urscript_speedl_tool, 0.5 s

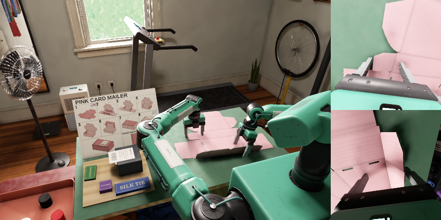R 363 820 906, -24 96 -16, 15 -13 -98, 107. L 143 827 1033, 6 100 1, 99 -6 16, 80. Base. Camera 844, -1 54 84, 100 2 0

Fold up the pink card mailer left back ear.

speedl(in_tool([-0.001, 0.000, 0.000, 0.00, 0.00, 0.00]), a=5) # right
rq_move(4) # right
speedl(in_tool([-0.001, 0.035, -0.043, 0.00, -0.01, 0.00]), a=5) # left
rq_move(70) # left
set_base([0.000, 0.000, 0.002])
